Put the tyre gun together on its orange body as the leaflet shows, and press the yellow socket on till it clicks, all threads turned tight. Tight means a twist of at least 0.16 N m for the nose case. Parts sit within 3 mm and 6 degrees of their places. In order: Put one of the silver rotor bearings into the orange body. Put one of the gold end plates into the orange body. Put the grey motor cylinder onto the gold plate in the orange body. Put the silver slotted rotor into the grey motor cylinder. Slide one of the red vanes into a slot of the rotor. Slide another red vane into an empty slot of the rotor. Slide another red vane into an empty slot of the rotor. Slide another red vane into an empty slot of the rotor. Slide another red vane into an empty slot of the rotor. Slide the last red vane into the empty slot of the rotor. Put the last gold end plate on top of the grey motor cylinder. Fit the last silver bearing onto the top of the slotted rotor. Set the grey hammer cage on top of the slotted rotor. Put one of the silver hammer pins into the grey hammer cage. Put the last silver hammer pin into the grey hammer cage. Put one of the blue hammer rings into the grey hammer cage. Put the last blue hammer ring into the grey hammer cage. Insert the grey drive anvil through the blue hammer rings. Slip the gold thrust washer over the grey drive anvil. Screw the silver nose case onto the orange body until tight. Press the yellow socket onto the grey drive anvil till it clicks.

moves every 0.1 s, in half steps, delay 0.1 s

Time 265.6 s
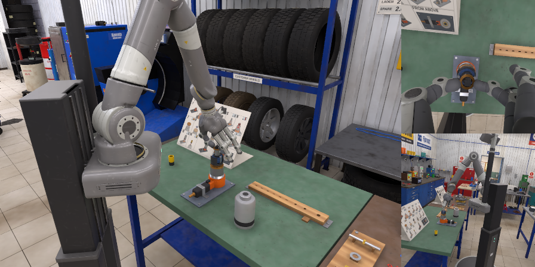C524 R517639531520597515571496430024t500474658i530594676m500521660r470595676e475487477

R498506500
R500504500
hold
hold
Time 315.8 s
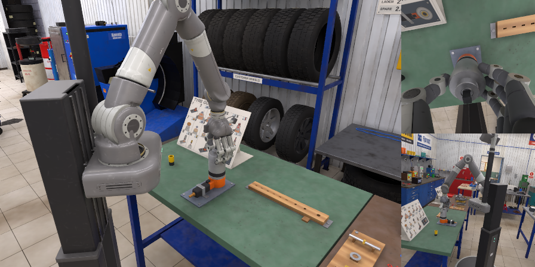C524 R518647531501600499552499414069t500451676i530528678m500543678r470534679e479496492

R496500498500524500500
R496500498500528500500
R496500498500530500500
R494500498500520502500i500497499r500482495
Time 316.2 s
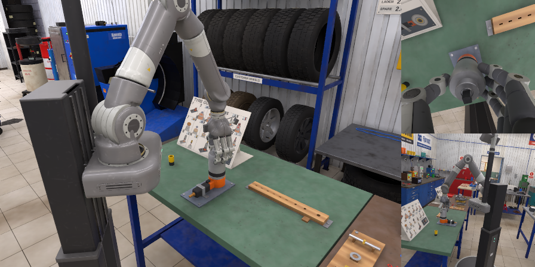C524 R518647531501600500539499408068t500451675i530527677m500543678r470535679e478496493

hold
hold
R494500498498500500500
R494500498498496500500t500513498i500498500m500492499r500487497
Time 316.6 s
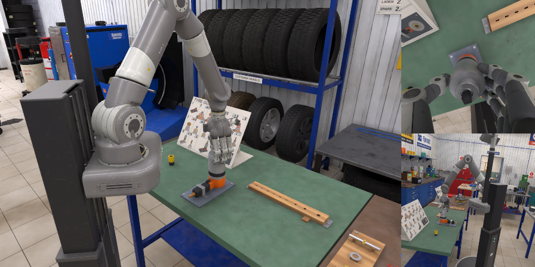C524 R518647531501600500532499405068t500451675i530526677m500543678r470535679e477496493

R494500498500496500500t500504500i500499500m500497500r500496499
Rt500499500i500501500m500501500r500501500
Rt500498500i500502500m500502500r500502500
Rt500497500i500503500m500503500r500503500
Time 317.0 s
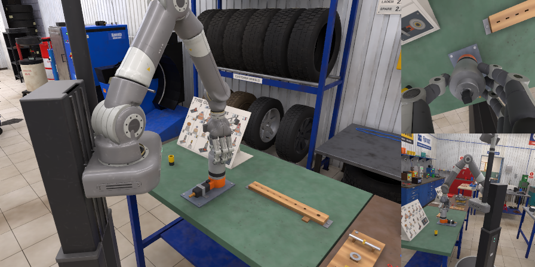C524 R518647531501600500535499406070t500450676i530527678m500544678r470536679e477496493

Rt500496500i500504500m500504500r500504500
Rt500489500i500517500m500511500r500518499
Rt500492500i500522500m500508500r500516499
Rt500497500i500523499m500504499r500511499
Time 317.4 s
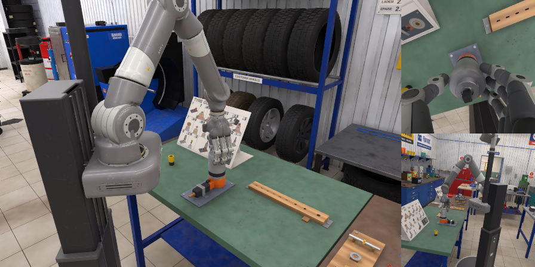C524 R517647531501600499535499406081t500445676i530535678m500550678r470543679e477495493

R500500500t500502500i500511500r500503500
R500498500t500503500i500503500m500499500
R500490500
R500478500
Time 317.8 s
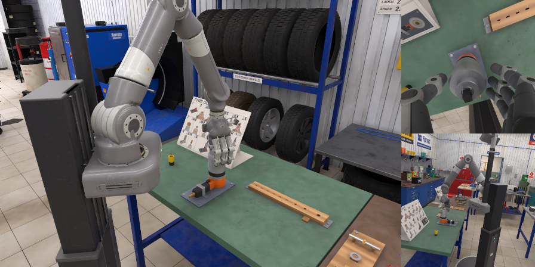C524 R517647531501600499535499406087t500443676i530554678m500554678r470554678e477495493

R500462498
R500450498
R500446500
R500446500
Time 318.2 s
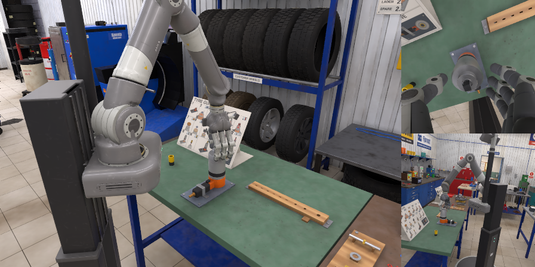C524 R517639531501600499535499406086t500444676i530554678m500553678r470554678e473491489

R500454500
R500464500
R500480500
hold
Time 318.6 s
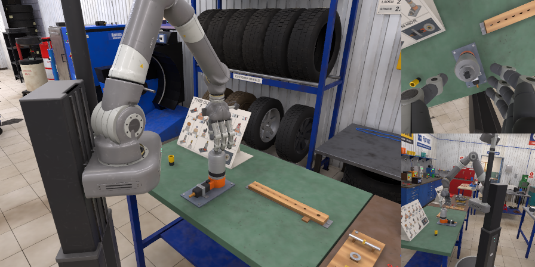C524 R517629531501600500535499406086t500444676i530554678m500553678r470554678e469487483

hold
Rr500501500
Rt500495502i500509501m500506501r500510501
Rt500484504i500531499m500518503r500531499
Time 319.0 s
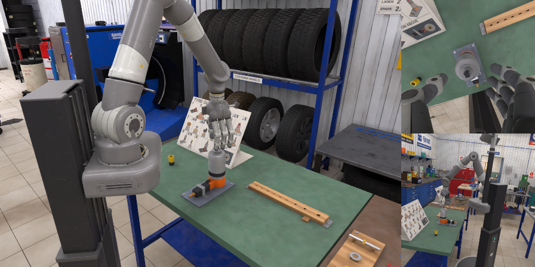C524 R517628531501600499535499406086t500444676i530554678m500553678r470554678e468487483

Rt500474503i500554490m500527502r500556488
Rt500473499i500552484m500525499r500550484
Ri500537481m500519497r500536482
Rt500490498i500518487r500517488
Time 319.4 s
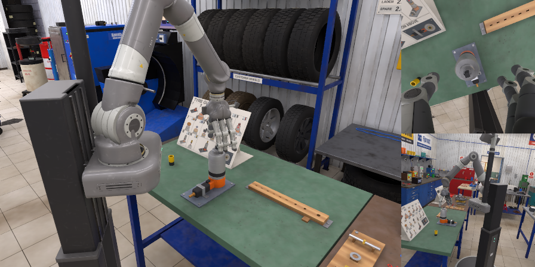C524 R517628531501600499535499406136t500420679i530606671m500580681r470606670e468487483

Rt500493498i500506495r500509492
Rt500495498i500505496r500503497
Rt500502499i500505496m500496500
R498492502t500511499m500488500
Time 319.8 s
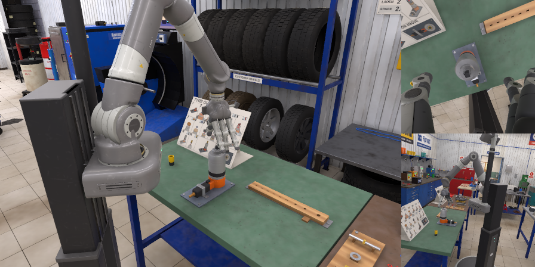C524 R517628531501600499535499406152t500409676i530621660m500590678r470620661e468487483

R494486506t500511500m500489500
R485484515t500510499m500490499
R475484523t500507499m500490499
R467490531t500506500m500489500
